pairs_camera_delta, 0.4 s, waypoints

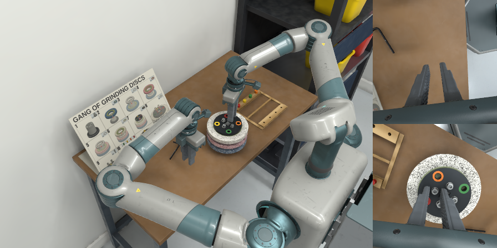R 190 -32 1579, 2 68 73, -45 66 -60, 22. L 8 132 1417, 2 68 73, 72 50 -49, 22. Base. Camera 1275, -2 -68 -73

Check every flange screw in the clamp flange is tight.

R: position x=+1 y=+6 z=+5 rotation rx=+0.3 ry=-0.2 rz=+0.1 grip=-22 | L: position x=+0 y=+0 z=+0 rotation rx=+0.0 ry=+0.0 rz=+0.0 | base forward=+0 left=+0 turn_left=+0.0
